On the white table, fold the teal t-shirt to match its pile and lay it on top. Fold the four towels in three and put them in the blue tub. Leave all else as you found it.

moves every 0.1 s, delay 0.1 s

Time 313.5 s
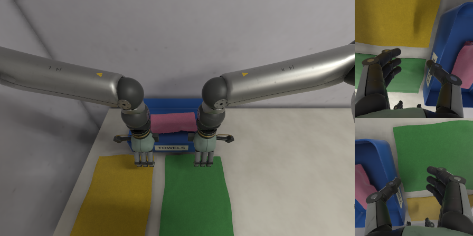C548 R527632325500600500499500400055t500463645i523536647m500536647r477536647e593531317 L474632325500600501500499600055t500537645i523464647m500464647r477464646e408529315 E500548

hold
B495499500
B485497500
B474494501
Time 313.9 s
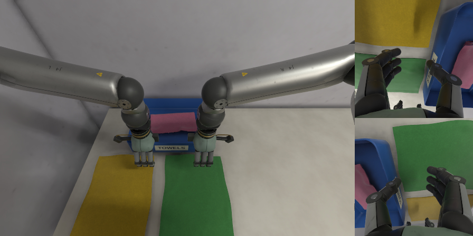C548 R527632325500600500499500400055t500463645i523536647m500536647r477536647e594531315 L475632325500600500500500600055t500537645i523464647m500464647r477464646e409529312 E500548

B464491501
B455489501
B448488501
R501500500 B442487501
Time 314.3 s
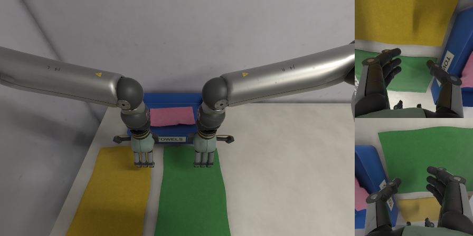C548 R527632324500600500499500400055t500463645i523536647m500536647r477536647e594531313 L475632325500600500500500600055t500537645i523464647m500464647r477464646e409529311 E500548

B438486502
B436486502
B436485501
B437485501
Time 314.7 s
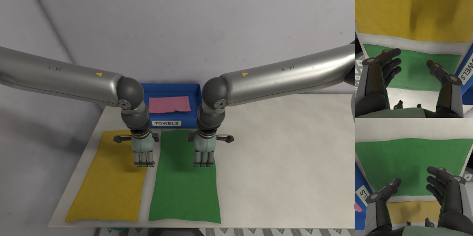C548 R527632325500600500499500400055t500463645i523536647m500536647r477536647e595531313 L475632325500600500500500600055t500537645i523464647m500464647r477464646e409529311 E500548

B441486502
B445488501
B451489501
B460491501
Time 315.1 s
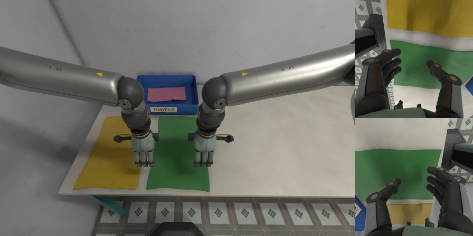C548 R527632326500600500499500400055t500463645i523536647m500536647r477536647e594531315 L474632326500600501500499600055t500537645i523464647m500464647r477464646e409529313 E500548

B470493501
B479495500
B490498500
hold
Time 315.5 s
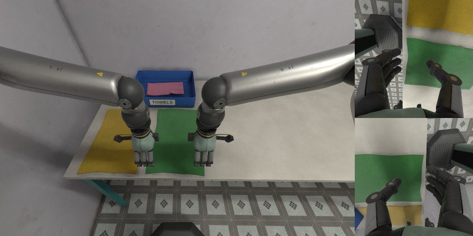C547 R527632326500600501499501400055t500463645i523536647m500536647r477536647e593531318 L474632326500600501500499600055t500537645i523464647m500464647r477464646e408529316 E500548

hold
hold
hold
hold
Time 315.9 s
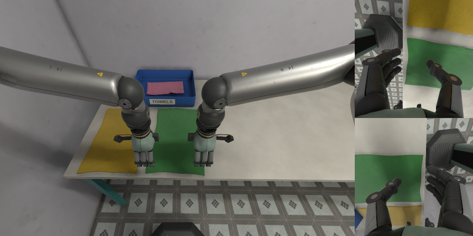C548 R527632325500600500499500400055t500463645i523536647m500536647r477536647e594531316 L475632325500600500500500600055t500537645i523464647m500464647r477464646e409529314 E500548

hold
hold
hold
R500505498 L500505499
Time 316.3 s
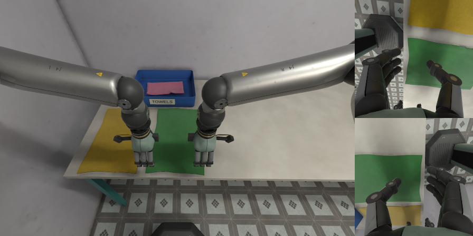C548 R527632325500600500499500400055t500463645i523536647m500536647r477536647e594531317 L475632325500600500500500600055t500537645i523464647m500464647r477464646e408529315 E500548

R500511497501501500500 L501511499501501500500
R500516496502501500500 L501516499502502500500
R501518496502501500500 L501518499
R500520497 L500520499501501500500
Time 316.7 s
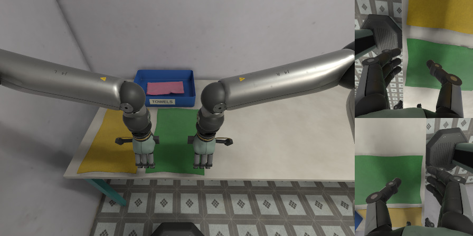C548 R527637324500600502498502400055t500463645i523536647m500536647r477536647e593535318 L475637325500600502502498600055t500537645i523464647m500464647r477464646e410533317 E500548

R500522496501501500500 L500522499502501500500
R500523496502501500500 L501523499
R500523496502501500500 L501524499501501500500
R500523497501502500500 L501523499502502500500
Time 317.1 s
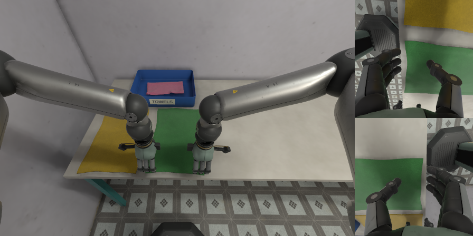C548 R527647323500600504497504400055t500463645i523536647m500536647r477536647e591542320 L475647325500600503503497600056t500537645i523464647m500464647r477464646e411540319 E500548

R500522497501501500500 L501522499e505513504
R500521497 L500521499e504512503
R501519498501500500500e496510502 L500519499
R500516499e495510502 L500516498
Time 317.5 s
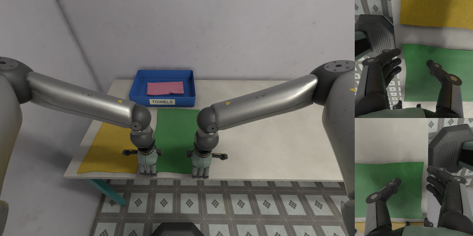C548 R527657323500600505496505400055t500463645i523536647m500536647r477536647e589548321 L475657326500600505505495600056t500537645i523464647m500464647r477464646e413546320 E500548

R500513499t500502500i500498500m500498500r500498500e498509501 L500513499t500498500i500502500m500502500r500502500
R500507500t500503500 L500507500i500501500m500501500r500501500
R500502501t500507499i500497500m500497500r500497500 L500502501t500494499i500503500m500503500r500503500
R501502502t500511497i500494499m500494499r500495499 L500501502t500489498i500506500m500505500r500505500
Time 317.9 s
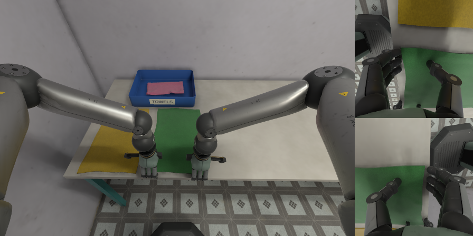C548 R527661323500600505496505400054t500464645i523535647m500535647r477535647e589551322 L475662326500600505505495600054t500537645i523465647m500465646r477465646e414548321 E500548

R501502503t500511498r500494499 L500501503t500486497i500508499m500508499r500507499
R501501503t500513497i500491499m500492499r500492499 L500501503t500487497i500508499m500508499r500508499
R500501503t500510498i500492499m500493499r500493499 L500501503t500489498i500508499m500508499r500508499
R500500502t500509498i500493499m500493499r500493499 L500500502t500491498i500507499m500507499r500507499
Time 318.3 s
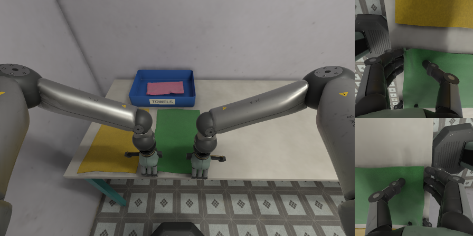C548 R527662324500600505496505400036t500475643i523529646m500529646r477528646e589551322 L475662327500600505505495600035t500524643i523472646m500472646r477471645e414549321 E500548

R501500502t500507499i500493500m500493500r500493500 L500500501t500493499i500507500m500507500r500506500
R501500502t500506499i500494500m500494500r500494500 L500500501t500494499i500506500m500506500r500506500
R500499502t500505499i500495500m500495500r500495500 L500500502t500495500i500505500m500505500r500505500
R500500502t500505500i500495500m500495500r500495500 L500500502t500495499i500505499m500505499r500505499
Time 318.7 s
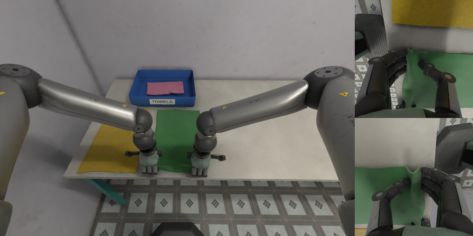C548 R527662325500600505496505400021t500483642i523522645m500522645r477521645e589551322 L475662328500600505505495600021t500517642i523479646m500479645r477478645e414549321 E500548

R500500501t500505500i500496500m500495500r500495500 L500500502t500495499i500505499m500505499r500505499
R500499501t500505500i500496500m500496500 L500499502t500495499i500505499m500505499
R501499502t500505499i500496499m500496499r500496499 L500499502t500495499m500505500r500504500
R501499502t500505499i500495500m500496500r500496500 L500499502i500503500
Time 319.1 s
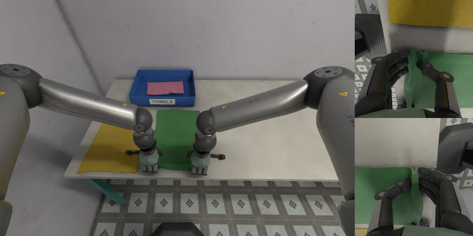C548 R527662326500600505496505400011t500488642i523517645m500517645r477516645e589551322 L476662329500600505505495600013t500513641i523484645m500482645r477483644e414549321 E500548

R500499502t500504499m500496500r500496500 L500500502t500496500i500503500m500504500r500503500
R500499502t500504499i500497500m500496500r500496500 L500500502t500497500i500503500m500504500r500503500
R500500502t500504499i500497499m500495499r500496499 L500499501t500497500i500503500m500504499r500503500
R500500502i500497499m500495499r500496499 L500499501t500496499i500503500m500504499r500503500
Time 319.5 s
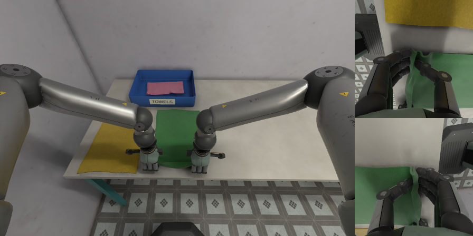C548 R527662328500600505496505400006t500491641i523513645m500515646r477513645e589550322 L476662330500600505505495600006t500509641i523487645m500486645r477486645e414549321 E500548

R500499501m500495499 L500500502i500503500m500504499r500503500
R500499502t500504500i500497500 L501500502t500496499m500504499r500503500
R500500502t500504499m500494498 L501499502i500502499m500505499
Rr500498500 L500499501t500496499i500502500r500503500
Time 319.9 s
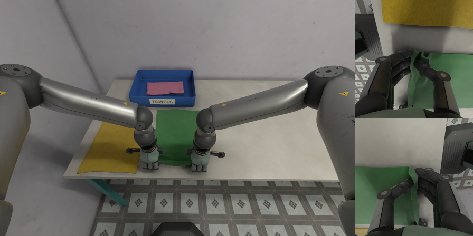C548 R527662329500600505496505400004t500492641i523511644m500514646r477510645e589550322 L476662332500600505505495600003t500508641i523490645m500487645r477489645e415549321 E500548

Rt500504499i500498500m500493498r500497500
Li500502500m500506499
Ri500498500r500497499 Lt500495499
Rt500505498i500497499r500497499 Lr500502499
Rm500492498r500497499 Li500502499m500506498
Lt500494498i500502500m500507498r500503499
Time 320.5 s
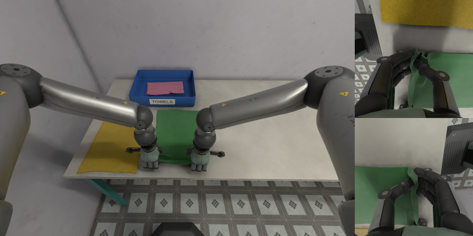C548 R527662329500600505496505400003t500493642i523509645m500514646r477509645e589550322 L476662332500600505505495600002t500507642i523493645m500487646r477492645e415548321 E500548

hold
Rr500497499 Li500502500
R501499499 L500498498m500508498
R501496498 L500495495501500499500t500494497
R500492496501500500500 L500492492t500493497r500503499
R499490494502500500500t500506498 L500489488501500500500
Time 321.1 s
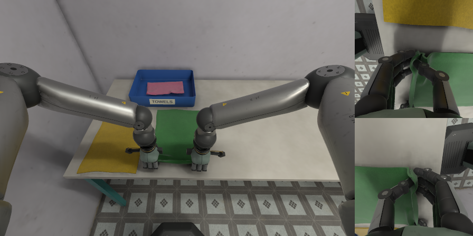C548 R527660328500600506496506400003t500493642i523508645m500514647r477508645e589549321 L476660330501600506505494600002t500507642i523494644m500487647r477492644e413547320 E500548

R499490493 L500489486i500502500m500508497
R500490491501500500500 L500490485502500500500r500502500
R500490489i500498500r500497499 L500491483m500509497
R500491488501500500500 L500492482501500500500
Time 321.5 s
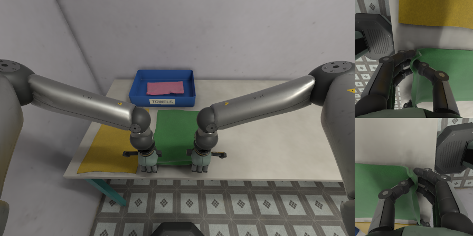C548 R527656325500600507496507400003t500493642i523508645m500514647r477508645e590547321 L476656324501600508505492600002t500507643i523495645m500487647r477493645e412545320 E500548

R499492488m500491497 L500493482r500502499
R499493488501500500500i500498499 L500494482501500500500t500492497
R499495489502500499500 L499495484e502495500
R500496490i500498499 L500496487501500500500
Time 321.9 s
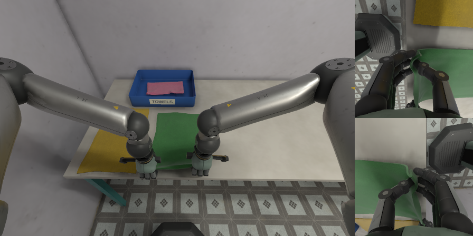C548 R527653320500600510496510401003t500493642i523508645m500514647r477508645e589545321 L475653317501600509505491599002t500507643i523495645m500487647r477494645e413543320 E500548

R500497493 L500497490i500502499r500502499
hold
L500499498
Lm500510497
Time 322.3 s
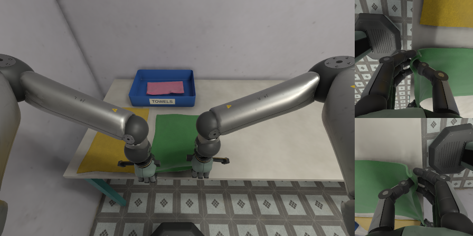C548 R527652319501600510496510401003t500493642i523507645m500514647r477508645e589545321 L475652314501600510505490599002t500506643i523496644m500487647r477494645e413543320 E500548

hold
R500497500 L500497501
R500494503499500500500 L501492505499500500500
R501491507497500501500 L501488509497500500500t500492496
R501490510496500501500e506491497 L501486511496500501500
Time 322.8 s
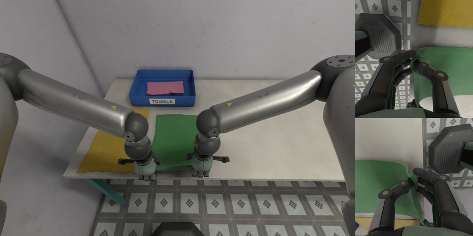C548 R527650320500600508496508400003t500493642i523507645m500514647r477508645e590544321 L476649317501600508505492600002t500507643i523496644m500487647r477494644e412541319 E500548

R500489511496500500500 L501486514496500501500
R500490513495500500500 L501487516495500500500
R500491515495500500500 L500487518495500500500
R501491516495500501500t500506498 L501488520495500500500
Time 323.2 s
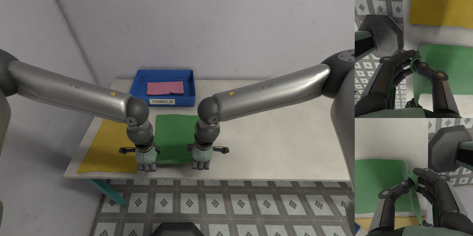C548 R527646326500600501495501400003t500493642i523507645m500514647r477508645e591540320 L476644324500600501505499600002t500507643i523496644m500487647r477494644e411537318 E500548

R501493516495500501500 L501491521495500500500r500503500
R502494517495500500500 L501493522494500500500
R501496518494500500500r500497499 L501494523494500500500
R501498519494500500500m500490497 L501496524495500500500
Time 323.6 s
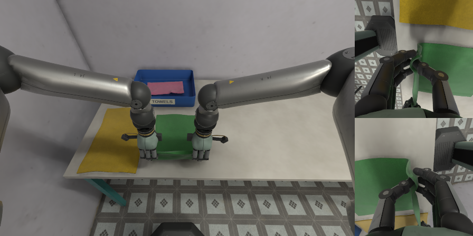C548 R527644334500600492495492400003t500494642i523507645m500515647r477508645e590540320 L476641334500600492505508600002t500506643i523496644m500487648r477495645e413536319 E500548

R501500519494500500500 L501499524495500501500
R501501519495500500500i500498499 L501502523495500501500t500492496e520501507
R501503518495501501500t500506497 L502504523495500500500
R501505517495500501500 L502505523495500500500
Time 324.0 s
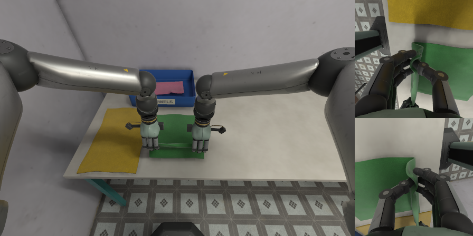C548 R528645342499599483495483402003t500493642i523507645m500515648r477507645e586541321 L477642344499599484505516599002t500506643i523496644m500487648r477495645e421537321 E500548

R501506517495500500500 L501508522494500500500
R501507516495500500500 L500510520495500500500
R501509515495500500500 L500511519495500500500m500511496
R501510513495500500500 L501513517495500501500
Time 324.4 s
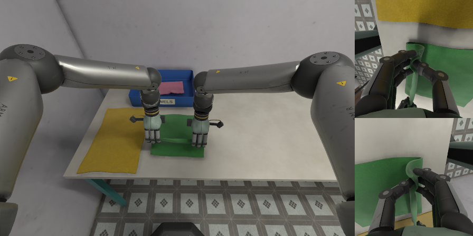C548 R528648350499597475495475403003t500494642i523507644m500515648r477507645e579544323 L477646353499597475505525597002t500506643i523496644m500487648r477495645e431541324 E500548

R500510511496500500500 L501514515496500501500
R501510510496500500500t500506498 L501514513496500500500
R501510508496500500500 L500513511497500500500
R501510506497500500500 L500513508497500500500
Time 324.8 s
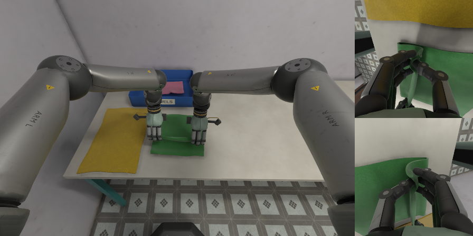C548 R529653354499595468495468405003t500494642i523507644m500515648r477507645e570549325 L478652360499595468505532595002t500506643i523496644m500487648r477495645e442548326 E500548

R500507504498500500500r500497499 L500510505498500500500
Ri500497500 L500505502
R500500499m500489496
hold
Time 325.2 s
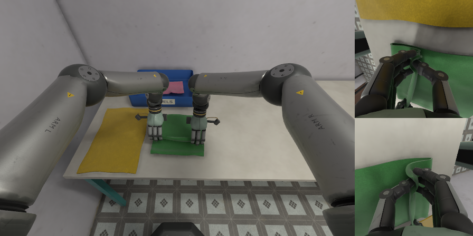C548 R529655356499594466495466406003t500494642i523507645m500515648r477507645e567551325 L478656362499594466505534594002t500506643i523496644m500487648r477495645e447551326 E500548

Rt500507497
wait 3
L499499497
hold
L500499498499500500500
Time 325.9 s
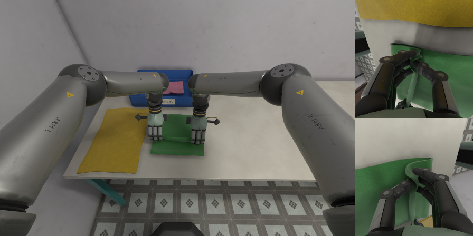C548 R529655356499594466495466406003t500494642i523506645m500515648r477507645e567551325 L478655361499594467505534594002t500506643i523496644m500487648r477495645e447551326 E500548

Rr500496499
hold
R500499497 L499499495
R500499495 L498499491
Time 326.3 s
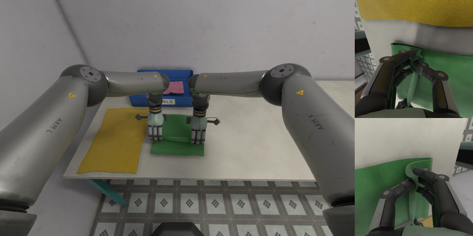C548 R529655356499594466495466406003t500494642i523506645m500515648r477506645e567551325 L478655361499594466505534594002t500506643i523496644m500487648r477495645e447551326 E500548

R500498494m500488496 L498499489
R500498494 L499499489
R500499495 L500498489
R501499495i500497499 L499498490
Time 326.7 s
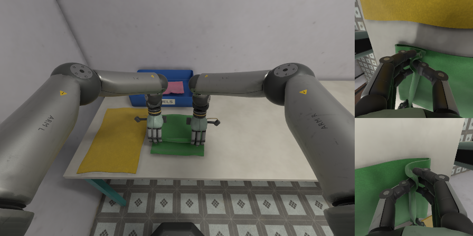C548 R529655354499594466495466406003t500494642i523506645m500515648r477506645e569551325 L478655357499594466505534594002t500506643i523496644m500487648r477495645e442550326 E500548

hold
R500499498
hold
hold
